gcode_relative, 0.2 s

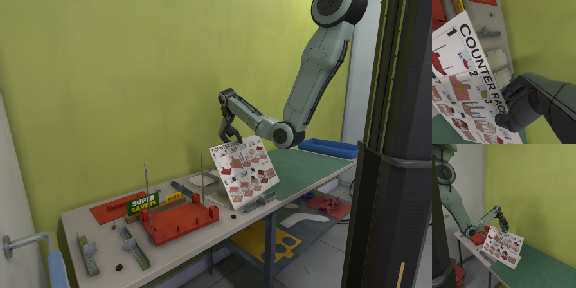R 409 -382 254, -58 -31 -75, 80 -40 -45, 22, tips 20 35 149, 30 75 150, 8 78 149, -13 48 80. Base. Camera 287 761 528, 19 -95 -24, -98 -19 -2

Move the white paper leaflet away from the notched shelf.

G91 G1 X-0.7 Y0.3 Z-1.2 A0.0 B0.0 C0.0 S14.3
M100 (thumb) 0.1 2.5 0.0
M100 (index) 0.0 -3.7 0.1
M100 (middle) 0.0 -2.4 0.0
